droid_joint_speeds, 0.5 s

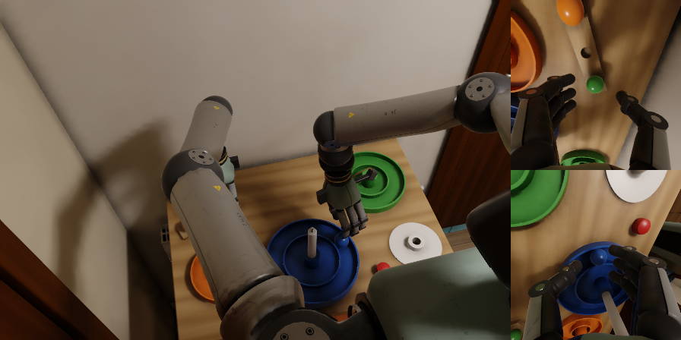R joints 87 -7 -122 63 -68 23 -35, 501 20 83, -23 -6 -97, -94 -26 24, 47, tips 0 -31 145, 23 27 145, 0 34 147, -23 27 146. L joints 84 19 -121 43 -62 20 -61, 672 290 74, 0 0 -100, 100 -1 0, 61, tips 0 40 145, 23 -39 147, 0 -39 147, -23 -39 147. Torso joints 915. Base. Camera -56 273 1101, 60 -6 -80, -21 -97 -8

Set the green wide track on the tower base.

[0.09, 0.28, -0.02, -0.06, 0.09, -0.08, -0.05, 0.47, 0.000, -0.012, 0.000, 0.000, 0.012, 0.001, 0.000, 0.006, 0.000, 0.000, 0.014, 0.001, 0.00, 0.01, 0.00, 0.01, 0.00, 0.00, 0.00, 0.51, 0.000, 0.000, 0.000, 0.000, 0.000, 0.000, 0.000, 0.000, 0.000, 0.000, 0.000, 0.000, 0.000, 0.000, 0.000, 0.000]
